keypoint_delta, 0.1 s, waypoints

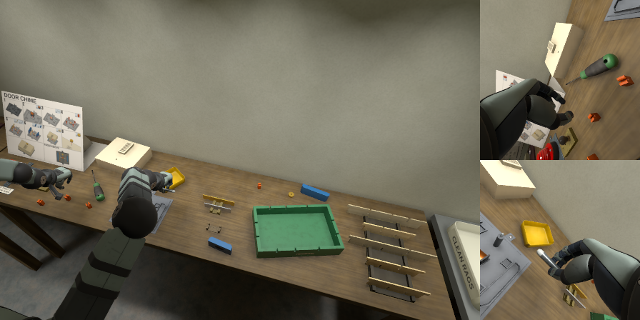R -265 823 607, 0 100 0, 25 0 97, 6, tips 13 30 104, 21 49 106, 5 50 105, -8 36 46. L -683 853 641, -34 93 11, -29 0 -96, 9, tips 13 -24 103, 13 -54 104, 5 -37 62, -8 -34 55. Base. Camera 972, 3 72 69, 100 -5 0

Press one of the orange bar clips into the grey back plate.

R500500499502500508499500495t503516494i498491497m500493496r500500500 L481542504473488499479488516t500506501i499493501m500500499r500500501 B500501500
